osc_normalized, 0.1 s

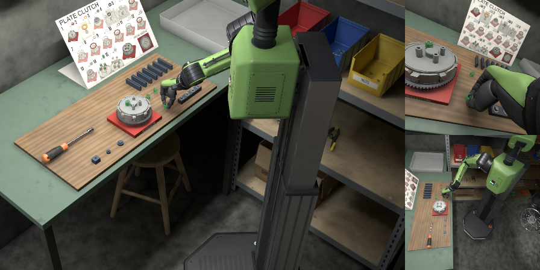R 317 -384 900, 14 10 -99, 56 -83 0, 4, tips 15 34 124, 15 61 125, 6 45 63, -10 43 56. Base. Camera 318 1284 2317, -6 -72 -69, -100 5 4

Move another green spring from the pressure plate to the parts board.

[0.000, 0.000, -0.006, 0.000, 0.000, 0.028, 1.00, 0.000, 0.000, 0.000, 0.000, 0.000, 0.000, 0.000, 0.000, 0.000, 0.000, 0.000, 0.000, 0.000, 0.000, 0.000]
